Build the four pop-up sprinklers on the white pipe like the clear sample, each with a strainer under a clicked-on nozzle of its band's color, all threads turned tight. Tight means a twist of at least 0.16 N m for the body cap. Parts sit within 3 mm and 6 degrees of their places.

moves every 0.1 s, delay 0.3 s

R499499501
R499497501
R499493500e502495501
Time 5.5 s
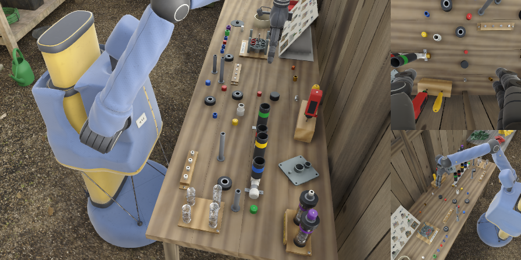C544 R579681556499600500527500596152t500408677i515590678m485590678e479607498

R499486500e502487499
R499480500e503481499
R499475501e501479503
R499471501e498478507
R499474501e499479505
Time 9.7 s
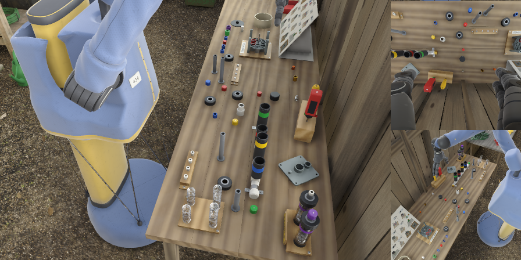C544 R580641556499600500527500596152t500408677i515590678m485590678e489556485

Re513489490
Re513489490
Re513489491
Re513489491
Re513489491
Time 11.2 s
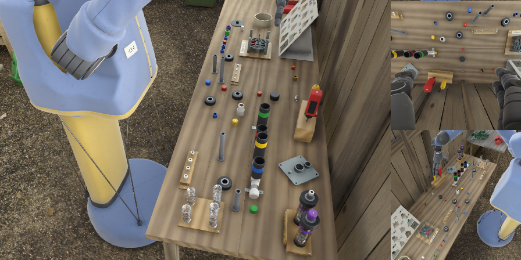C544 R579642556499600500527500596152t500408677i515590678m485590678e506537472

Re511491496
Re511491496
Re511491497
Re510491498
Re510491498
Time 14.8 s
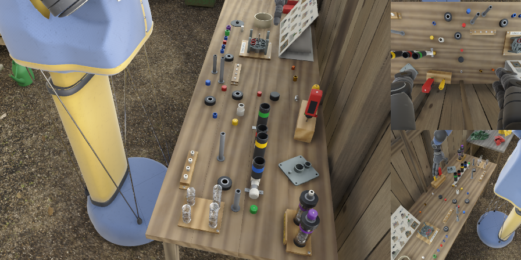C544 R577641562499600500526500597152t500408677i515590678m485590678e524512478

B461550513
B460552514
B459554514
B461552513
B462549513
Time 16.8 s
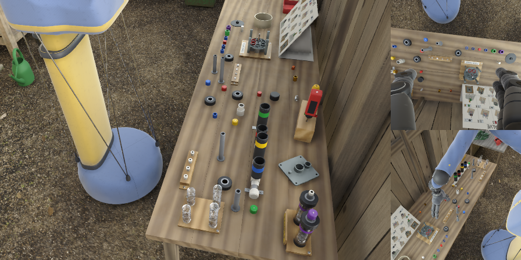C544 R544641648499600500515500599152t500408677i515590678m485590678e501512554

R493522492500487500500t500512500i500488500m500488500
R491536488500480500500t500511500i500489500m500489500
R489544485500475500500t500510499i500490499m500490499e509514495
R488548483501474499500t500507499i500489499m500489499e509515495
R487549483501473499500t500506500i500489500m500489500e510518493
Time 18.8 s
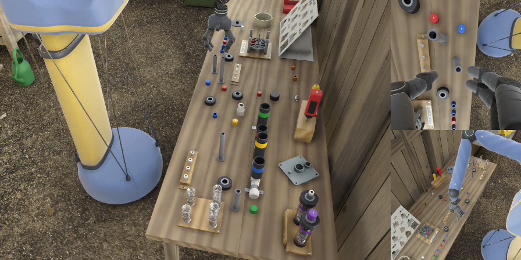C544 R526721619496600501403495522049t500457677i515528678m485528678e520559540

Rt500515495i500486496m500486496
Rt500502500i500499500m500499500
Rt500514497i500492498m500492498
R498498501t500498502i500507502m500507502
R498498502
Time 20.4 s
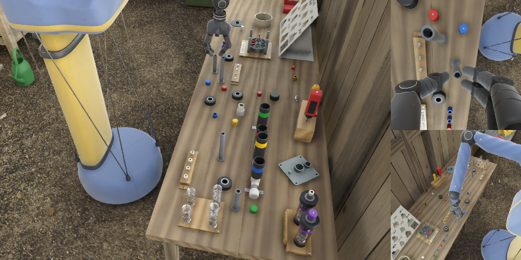C544 R525727620496600501402495520021t500477676i515521678m485521678e521566541

Rt500504500i500495500m500495500
Rt500504500i500495500m500495500
Rt500499500i500495500m500499500
R499498502t500504499i500498499m500497499
R499493501t500509496i500495497m500494497
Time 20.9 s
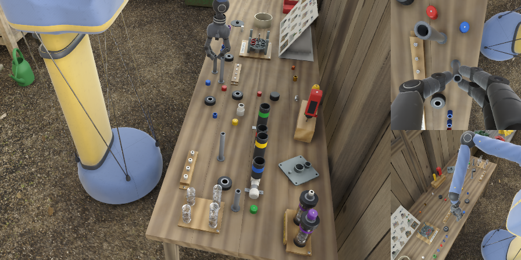C544 R525730620496600501402496520009t500483677i515514678m485514678e521569540

R499485500t500511496i500495497m500493497
R498473497t500508497i500495498m500494498
R496465492i500494498m500494498
R492460483e491468476
R489459473t500508497e488466469
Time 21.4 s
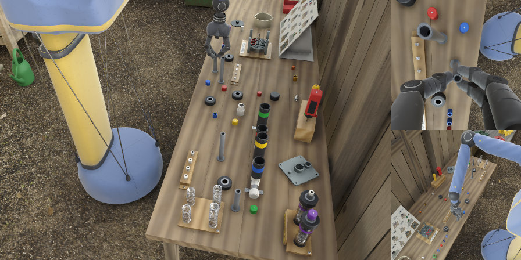C544 R525726619496600501402496520006t500484676i515512678m485513678e520565537

R488462465t500509496i500493497m500493497e485466462
R488467459t500510496i500492497m500492497e483470457
R488474455e482477454
R489478453t500510496e481481453
R490482451m500492497e479484453
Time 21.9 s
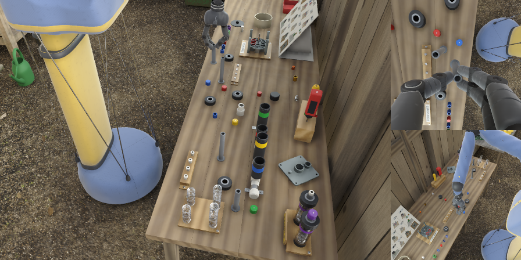C544 R520706606496600501402496520005t500485676i515512678m485512678e513547520

R492484450e477485453
R495487449e476488454
R498489448e474490454
R501491447e473493454
R503493448e473495458
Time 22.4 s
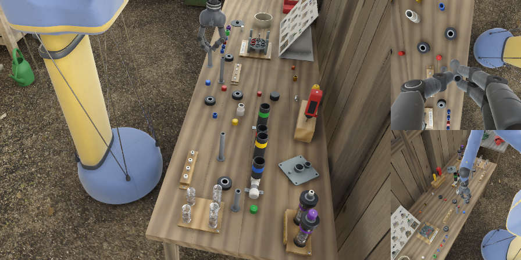C544 R515696579496600501402496520005t500485676i515512678m485512678e501537495

R506494448e472495459
R509495449e472501460
R513496449e472519452
R516497450e470535444
R519498450e471546446
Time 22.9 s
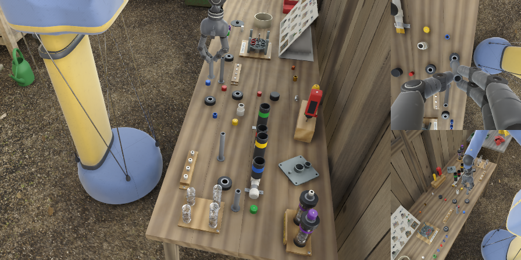C544 R517692550496600502402495520005t500485676i515512678m485512678e485535472

R522499452e473549453
R525500454e477545463
R528500456e483529476
R530500458e490513488
R532500460e496504496
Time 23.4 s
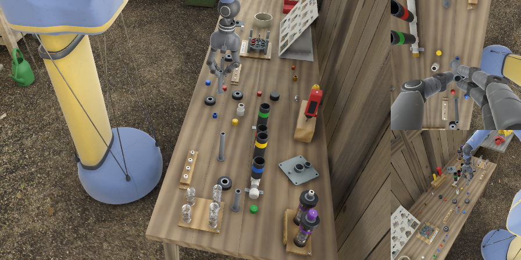C544 R527691523495600502402495520005t500485676i515512678m485512678e470556446

R535501461
R537501462
R538501463
R538501465e513505509
R534501472e514503511
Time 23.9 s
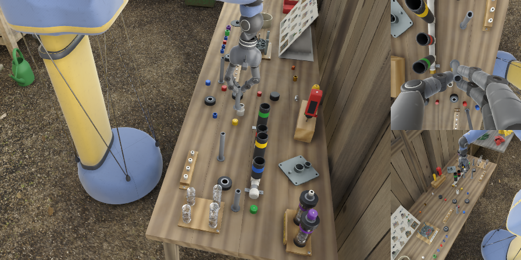C544 R544693500495600502402495520005t500485676i515512678m485512678e468560443

R529500479
R521499486
R514498490
R506498496
R501498500
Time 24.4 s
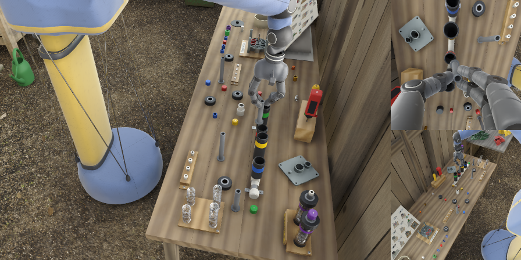C544 R561694484495600502402494520005t500485676i515512678m485512678e473561447

R499498502
hold
hold
hold
hold
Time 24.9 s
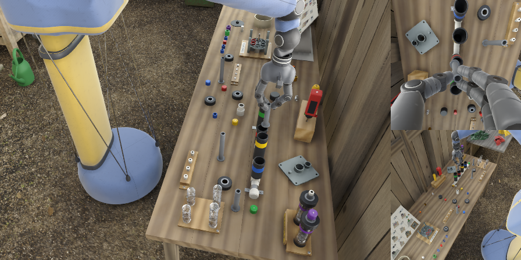C544 R565694481496600501402495520005t500485676i515512678m485512678e474561448

R499498502
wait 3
R495499502500500501500
R492501502500500502500
R494502501500500502500
R498503501
R499504502
R499505502
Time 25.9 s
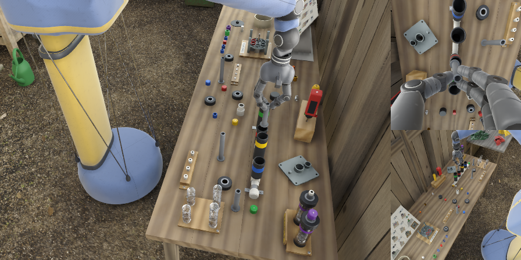C544 R563695481494600501402494520005t500485676i515512678m485512678e474562448

R499506501
R499507501e503515499
R498511501e502521497
R499515501e504522499
R499521501e506519502
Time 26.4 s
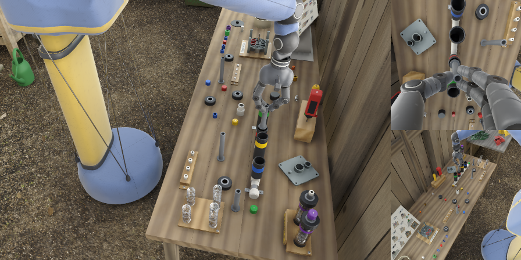C544 R563698481493600501402493520005t500485676i515512678m485512678e475563449

R499526501e507517504
R499529501
R499527501
R499518501
R499510501
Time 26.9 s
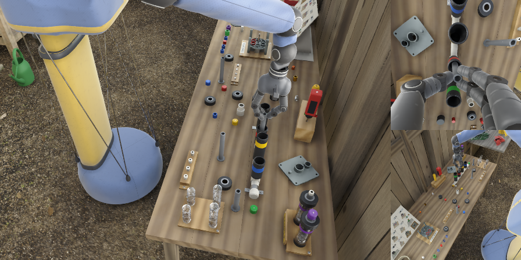C544 R563710481493600501402493520005t500485676i515512678m485512678e477574449

hold
hold
hold
hold
Rt500505498i500496498m500496498
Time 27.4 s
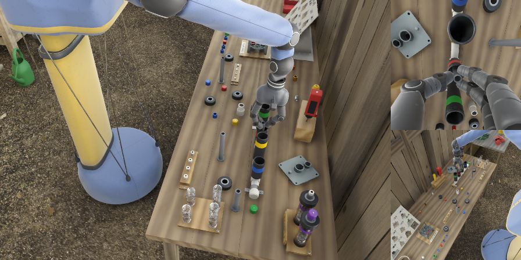C544 R563718481493600501402493520005t500485676i515512678m485512678e478577449

Rt500500501i500499500m500499500
R499497502t500498500i500502500m500502500
R499495502t500497500i500503500m500503500
R498486501t500497499i500504500m500504500
R496477498t500492500i500510500m500510500
R487469489500502500500t500486500i500517500m500517500
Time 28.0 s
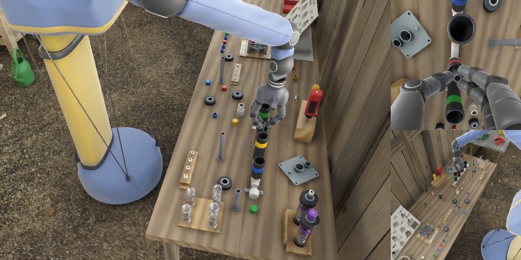C544 R563717482493600501402493520009t500483676i515514678m485514678e478577449

R476467479500504500500i500514500m500514500
R467474470500506500500
R463485466500507500500i500503500m500503500e462494472
R461495464500507500500e461498473
R461500464500507500500
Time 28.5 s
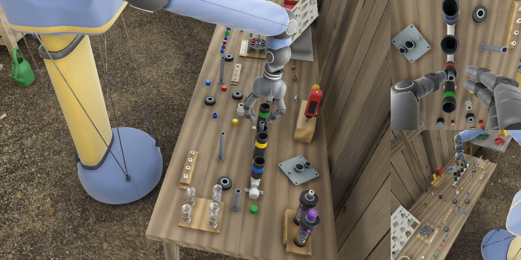C544 R555703473494600501403494525040t500468676i515530678m485530678e466570439

R461505465500507500500
R462507464499507500500
R461509464499507500500
R462511465499507499500
R462513466500507499500e459520482
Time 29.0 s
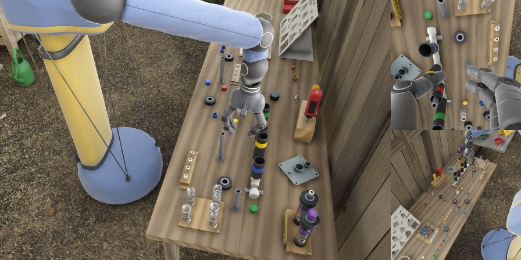C544 R534705453495600502407495537041t500468676i515531678m485531678e443572425

R462514465500507500500e460521484
R462516465499507500500e460517486
R464517466499507499500e463513489
R464519467499507499500e466512491
R466520468500506500500e471513493
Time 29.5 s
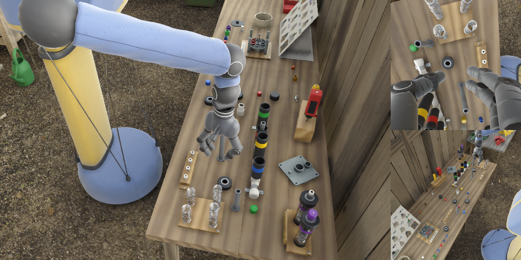C544 R514712434497600502413496549041t500468676i515531678m485531678e419580416

R470521473500505500500e476517495
R477519479499504500500e482517496
R485514487499503500500
R491511494
R496506498
